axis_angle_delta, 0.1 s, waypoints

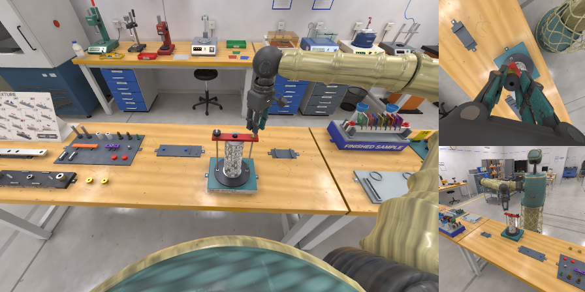R 594 -293 353, -1 0 -100, -43 90 1, 26. Base. Head -15 46. Camera 128 -22 781, 67 -18 -72, -26 -97 0

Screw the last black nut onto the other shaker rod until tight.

position: 0.0 0.0 -0.5; gripper: 1.5
base: 0.0 0.0 0.0
head: 0.8 0.0
